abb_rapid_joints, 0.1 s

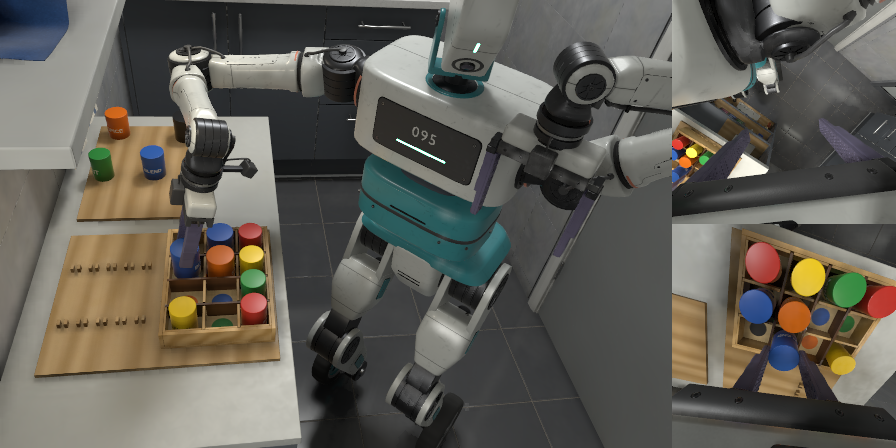R joints 76 60 -72 118 -107 99 -88, 446 -299 102, 18 -14 -97, 61 79 0, 52. L joints 5 133 45 129 -27 91 -123, 217 215 333, 0 0 -100, 0 100 0, 128. Torso joints 321. Base. Camera 933 326 911, -62 -38 -68, -59 80 9
T_ROB_R: MoveAbsJ [76.4,59.9,-72.2,117.6,-106.5,99.0,-87.8], vmax, fine, tool0;
T_ROB_R: g_MoveTo 52.0;
T_ROB_L: MoveAbsJ [5.1,132.5,44.9,129.0,-27.2,91.4,-123.3], vmax, fine, tool0;
T_ROB_L: g_MoveTo 128.0;
Set_torso [320.8];
Set_base [0.0,0.0,0.0];

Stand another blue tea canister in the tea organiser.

T_ROB_R: MoveAbsJ [74.3,60.3,-73.3,117.9,-108.7,96.8,-87.4], vmax, fine, tool0;
T_ROB_R: g_MoveTo 41.1;
